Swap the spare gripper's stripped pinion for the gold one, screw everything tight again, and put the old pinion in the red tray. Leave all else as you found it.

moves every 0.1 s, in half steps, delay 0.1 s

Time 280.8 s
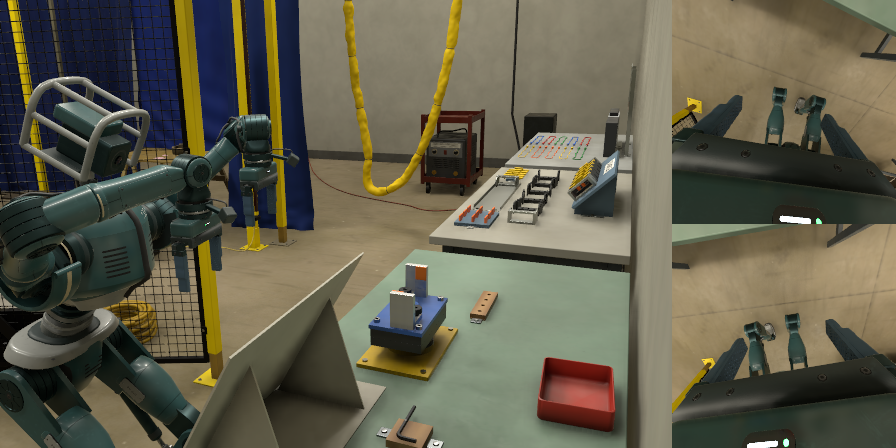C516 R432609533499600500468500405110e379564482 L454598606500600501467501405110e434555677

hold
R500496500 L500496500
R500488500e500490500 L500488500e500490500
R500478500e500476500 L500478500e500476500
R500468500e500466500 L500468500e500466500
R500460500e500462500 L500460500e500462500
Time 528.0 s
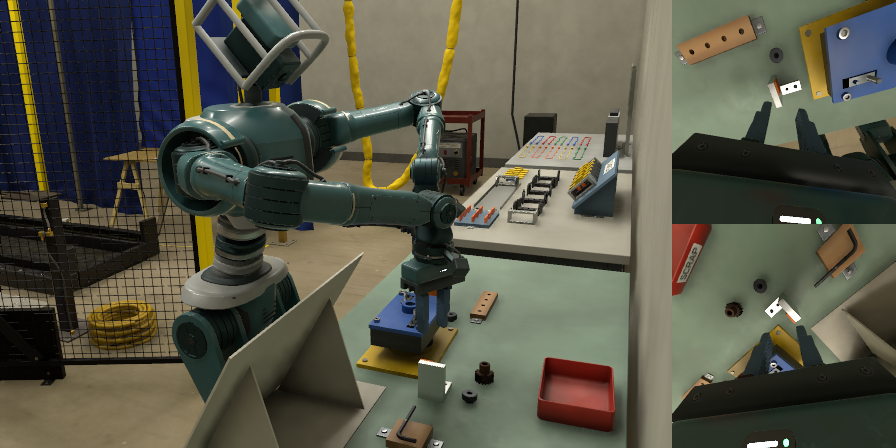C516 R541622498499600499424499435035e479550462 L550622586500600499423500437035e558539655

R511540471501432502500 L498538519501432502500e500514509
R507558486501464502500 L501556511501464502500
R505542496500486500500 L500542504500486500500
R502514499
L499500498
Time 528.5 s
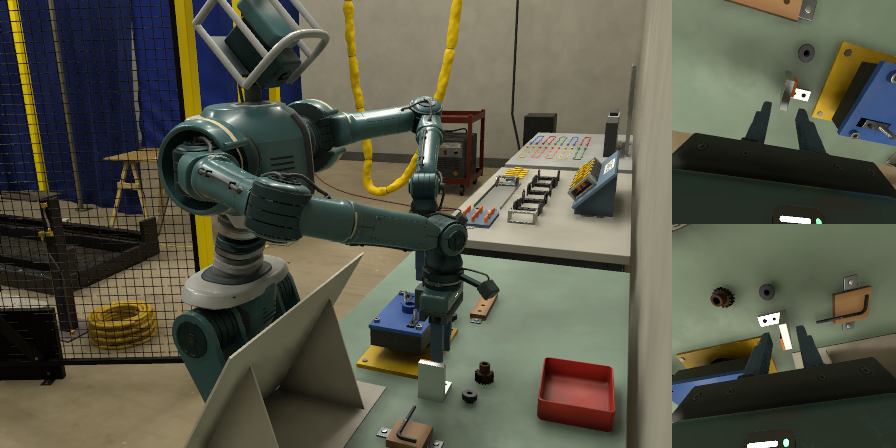C516 R543632493498600500458499409035e480554462 L549632590500600500457500410035e558544657

hold
R500504500 L500504500
R498524501 L500524500
R496546502 L500544500
R498550501 L502550499
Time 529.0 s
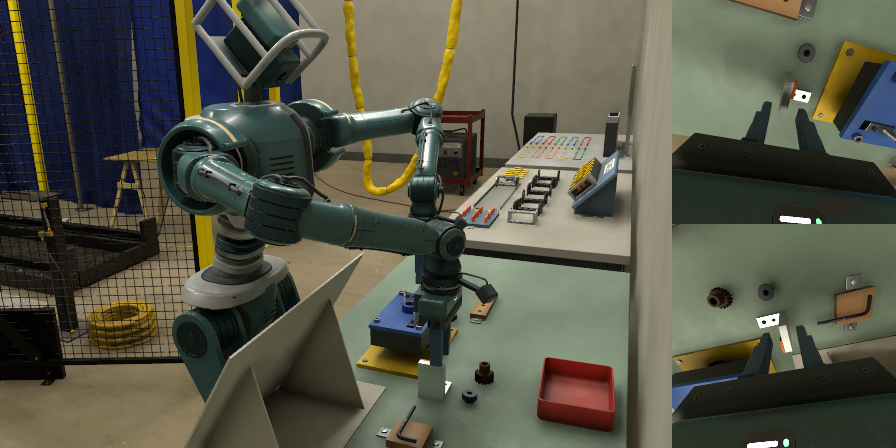C516 R543635493498600500458499409035e480556462 L549635590500600500457500410035e559545657

R498542501 L502542499
R498524501 L500524500
R500508500
hold
R500500500500500500465 L500500500500500500465
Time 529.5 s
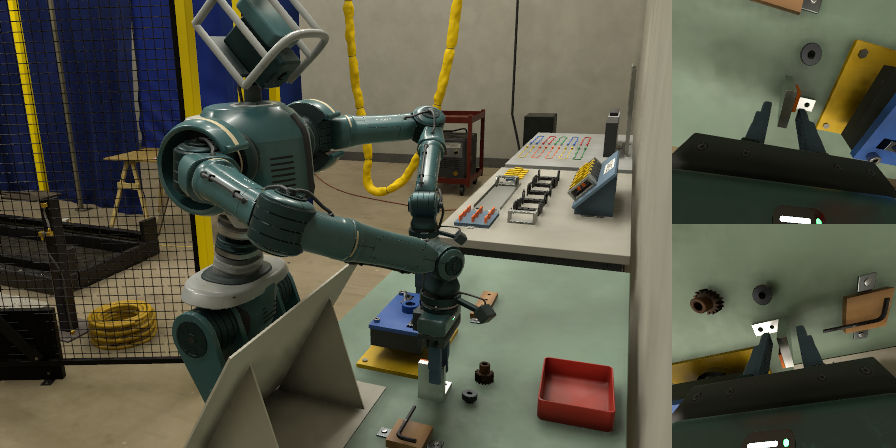C516 R543643493498600500458499409035e481560463 L549643590500600500457500410035e560550654

hold
hold
hold
hold
hold
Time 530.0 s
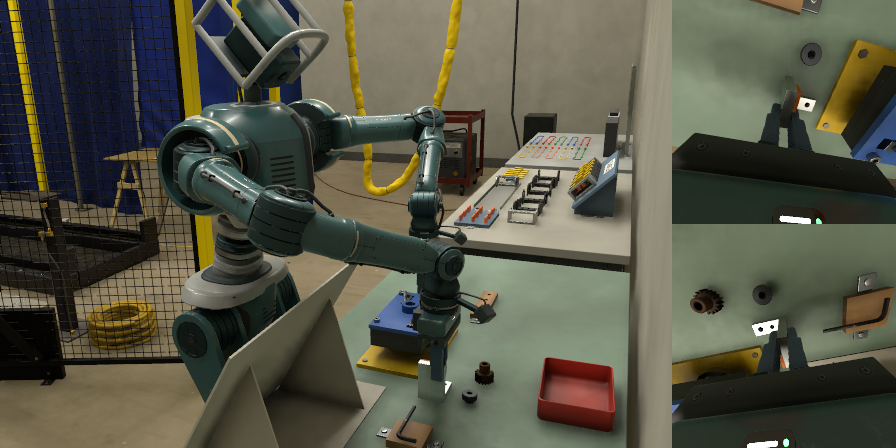C516 R543643493498600500458499409011e481560463 L549643590500600500457500410011e560550654

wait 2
R500464500 L500468500
R500426500 L500432500e492458517
R500394500 L498404501
R498384501 L496392497
R501390502500498500500 L492396477
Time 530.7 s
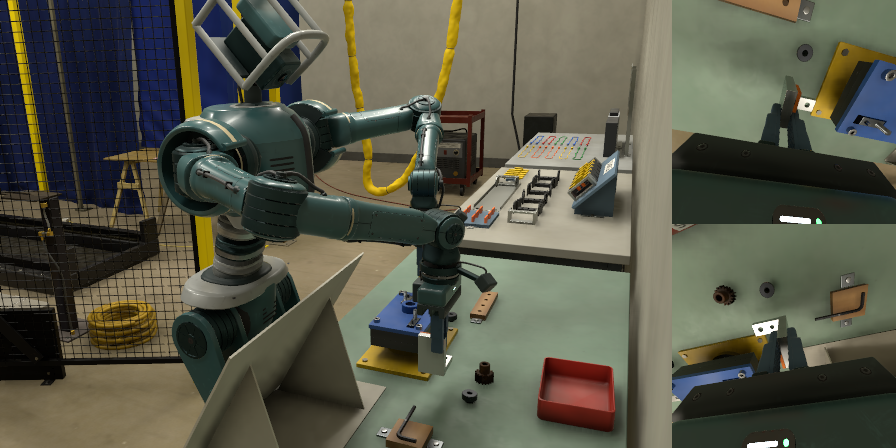C516 R543626493499600500458499409011e479554461 L549627590500600499457499410011e558543658

R501410502e496452500 L488414455
R500450500500500500500e498470501 L482452423e517466422
R500484500 L476486401e522480391
L475502404
L480504423
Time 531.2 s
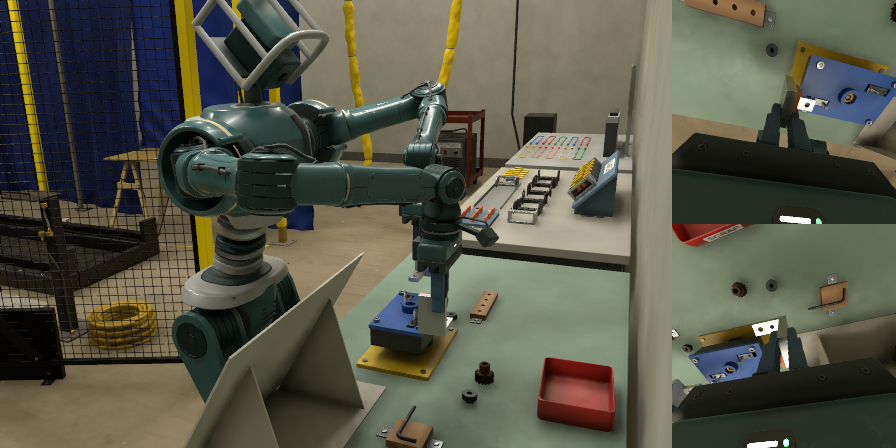C516 R543610493499600499458499409011e477545461 L545612572500600500457500410011e560533644

L490502459
hold
L500500500
hold
L498500501
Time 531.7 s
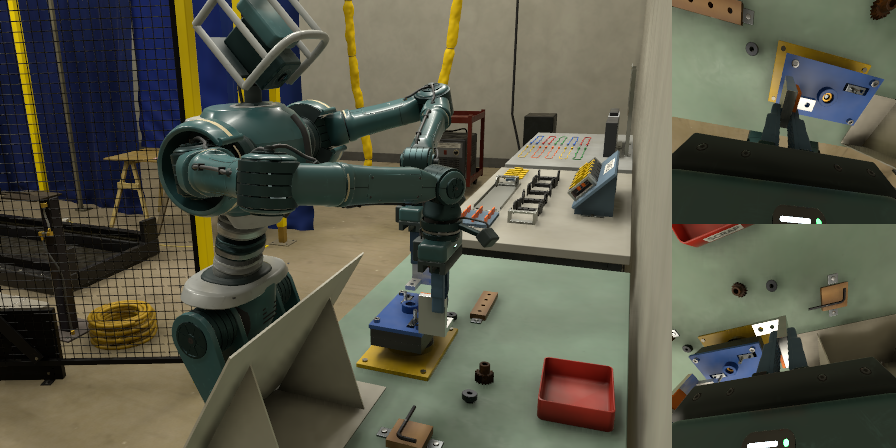C516 R543610493499600499458499409011e477545461 L543613564500600500457499410011e561534633

L489502505
L479504507500502500500
L483504506
L495506503
hold
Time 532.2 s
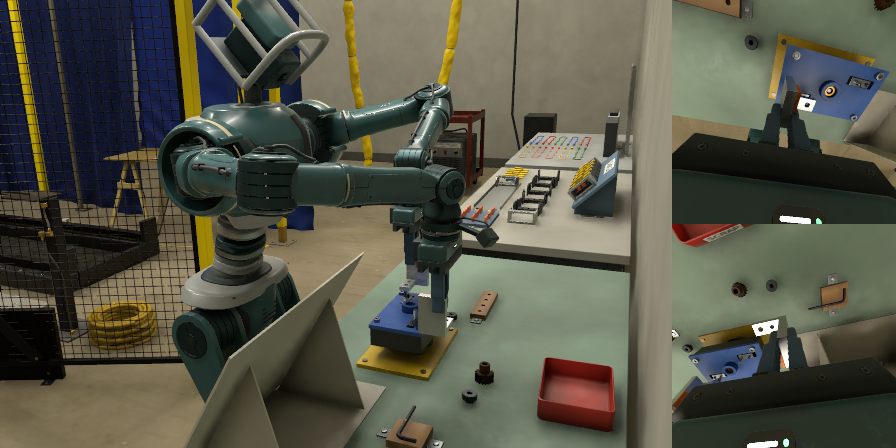C516 R543610493499600499458499409011e477545461 L539614565500600500456500410011e561534633

L500500500
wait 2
L500502500
L498504501
L498506501
L500508500500502500500
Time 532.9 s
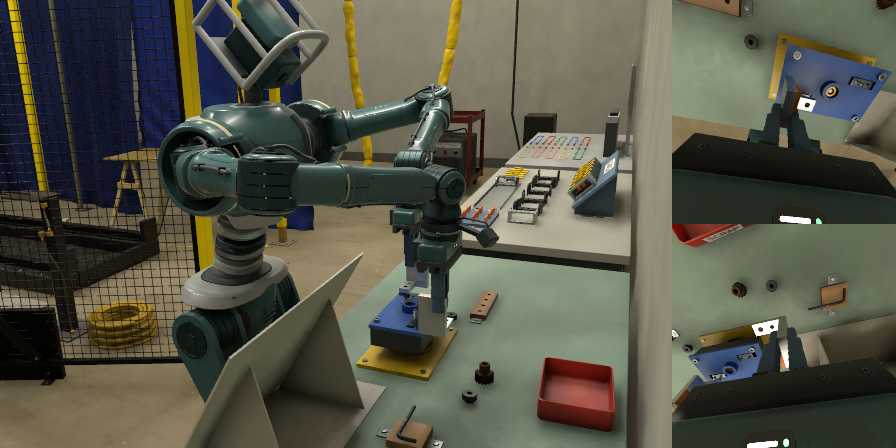C516 R543610493499600499458499409011e477545461 L539615565500600500456500410011e561534633

L500506500
L500502500
hold
hold
L500506500
L500512500
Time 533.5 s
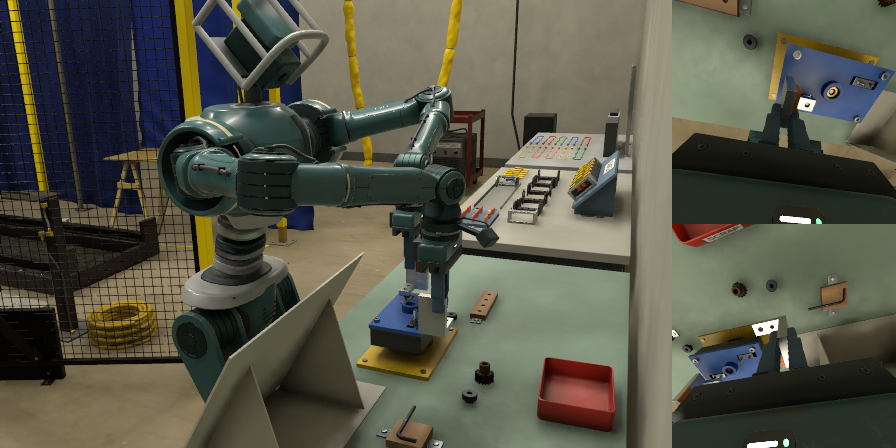C516 R543610493499600499458499409011e477545461 L539616565500600500456500410011e562535633

L500514500
L500514500
L500512500
L500510500
L500506500
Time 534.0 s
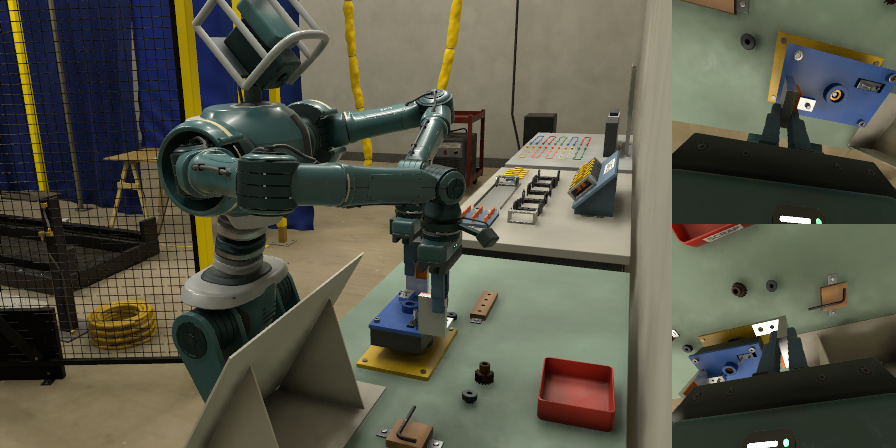C516 R543610493499600499458499409011e477545461 L539620565500600500456500410011e562537632

hold
L500502500
hold
R498500505 L500502500502500499524
R494502529
R488504559
R481506586
